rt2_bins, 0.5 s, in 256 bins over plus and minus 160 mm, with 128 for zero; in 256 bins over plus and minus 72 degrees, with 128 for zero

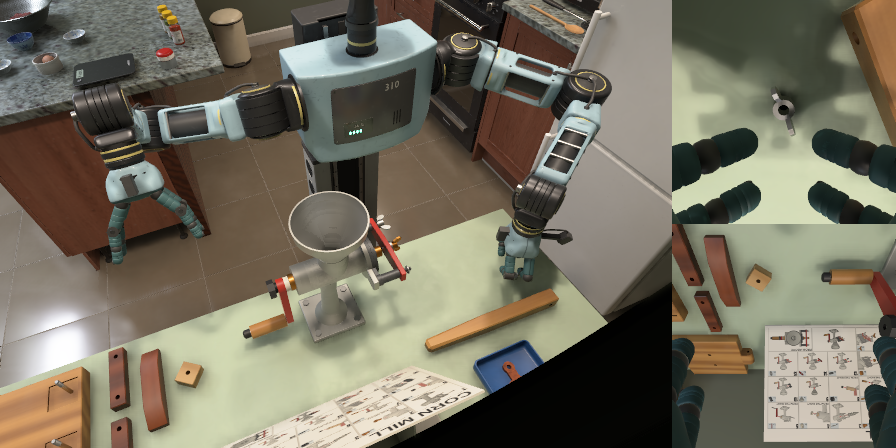R 300 -489 292, 50 0 -87, 0 100 0, 112, tips 19 -66 131, 19 66 131, -19 66 131, -19 -66 131. L 461 174 43, 0 -1 -100, 85 -52 0, 28, tips 19 22 109, 19 -22 109, -19 -22 109, -19 23 109. Base. Camera 835 -348 832, -62 21 -76, 37 93 -5

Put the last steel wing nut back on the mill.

0 128 128 128 128 128 128 0 128 128 128 128 128 128 128 128 128 128 128 128 128 128 116 128 128 128 191 128 128 128 128 128 128 128 128 128 128 128 128 128 128 128
